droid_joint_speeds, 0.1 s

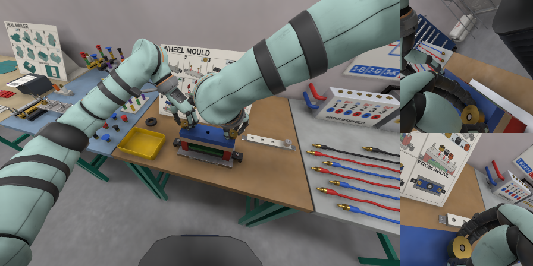R joints 146 39 -120 118 130 -92 173, 441 -95 987, 0 1 -100, 58 -81 -1, 25, tips 13 21 104, 21 59 106, 5 59 106. L joints 78 38 -37 88 146 -119 -14, 482 55 987, 0 0 -100, 50 87 0, 24, tips 16 -21 104, 20 -57 105, 5 -58 105. Torso joints 189. Base. Head 1 39. Camera 180 2 1303, 64 1 -77, 1 -100 0

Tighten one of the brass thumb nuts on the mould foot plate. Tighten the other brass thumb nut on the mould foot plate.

[-0.29, 0.65, 0.37, 0.68, -1.34, 0.26, -1.04, 0.63, 0.001, -0.014, 0.000, 0.001, 0.017, 0.000, 0.000, 0.016, -0.001, -0.34, 0.36, 0.16, 0.88, -1.24, 1.14, 1.20, 0.65, -0.002, 0.017, 0.001, 0.002, -0.020, 0.001, 0.000, -0.014, 0.000, 0.000, 0.000, 0.000, 0.00, 0.00, 0.00]
